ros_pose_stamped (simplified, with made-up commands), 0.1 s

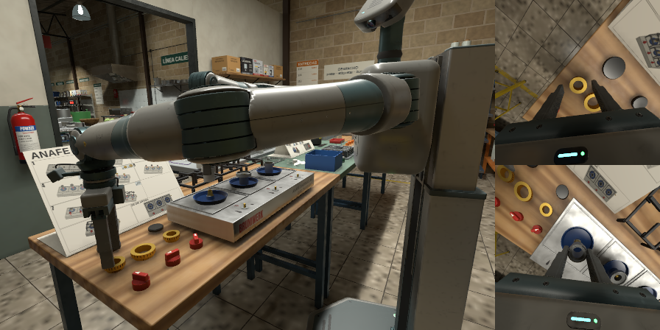R 566 191 173, 0 0 -100, 29 -96 0, 45. L 663 506 43, 0 0 -100, 59 -81 0, 70. Base. Camera 166 920 375, 34 -91 -23, -94 -34 -3
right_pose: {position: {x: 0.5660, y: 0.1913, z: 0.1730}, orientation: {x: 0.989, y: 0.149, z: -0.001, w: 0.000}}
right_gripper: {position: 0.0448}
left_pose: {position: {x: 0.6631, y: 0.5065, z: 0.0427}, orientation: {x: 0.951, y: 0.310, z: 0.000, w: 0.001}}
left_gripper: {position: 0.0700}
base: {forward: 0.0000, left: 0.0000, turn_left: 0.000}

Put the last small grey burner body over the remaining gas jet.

right_pose: {position: {x: 0.5664, y: 0.1912, z: 0.1619}, orientation: {x: 0.989, y: 0.149, z: 0.000, w: 0.000}}
right_gripper: {position: 0.0348}
left_pose: {position: {x: 0.6631, y: 0.5066, z: 0.0427}, orientation: {x: 0.951, y: 0.310, z: 0.000, w: 0.001}}
base: {forward: -0.0001, left: 0.0001, turn_left: 0.000}
